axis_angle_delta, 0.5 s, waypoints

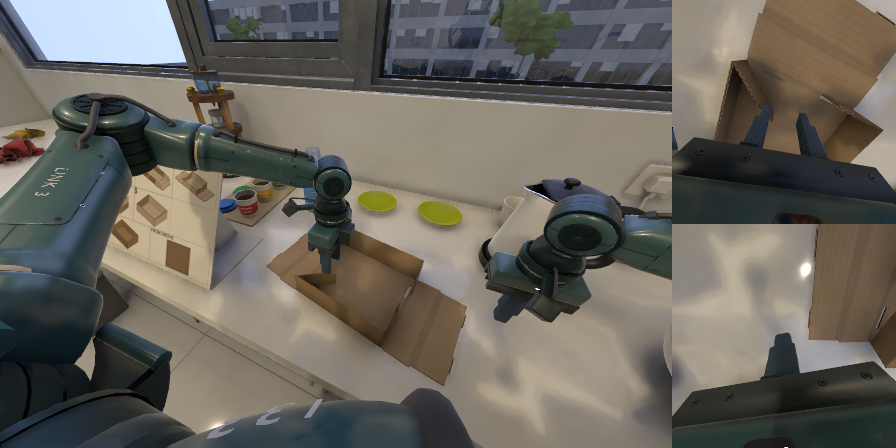R 416 -178 60, 1 0 -100, 7 100 0, 0. L 431 160 56, -2 1 -100, 100 -8 -2, 37. Base. Head 20 38. Camera 108 30 440, 74 27 -62, 35 -94 0

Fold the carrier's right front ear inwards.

right position: -3.0 3.0 -0.1; rotation: 0.00 0.00 -1.00 8.0
left position: 0.0 0.0 2.5; rotation: -0.68 -0.55 0.48 1.9; gripper: 8.8
base: 0.0 0.0 0.0
